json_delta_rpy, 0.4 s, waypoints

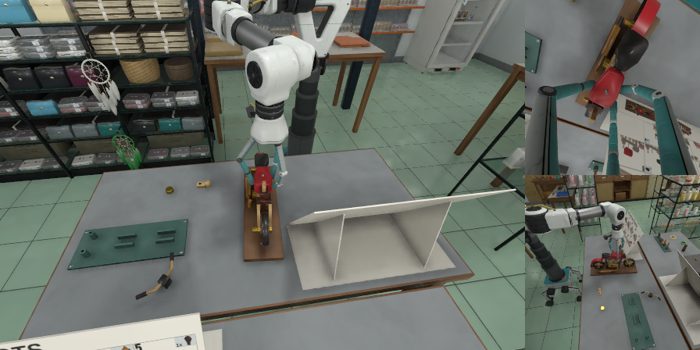R 714 -337 959, 0 1 -100, 9 100 1, 41, tips 0 -43 200, 17 9 200, -15 11 200. Base. Camera 1154 -423 1411, -71 11 -69, 15 99 0

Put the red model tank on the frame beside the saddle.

{"arm": {"position": {"x": -0.1, "y": 0.0, "z": -4.3}, "grip": 0.15, "thumb": {"thumb_x": 0.0, "thumb_y": 22.8, "thumb_z": -3.7}, "index": {"index_x": -2.3, "index_y": -14.1, "index_z": -2.9}, "middle": {"middle_x": 4.5, "middle_y": -18.1, "middle_z": -4.3}}, "base": {"forward": 0.0, "left": -0.1, "turn_left": 0.0}}
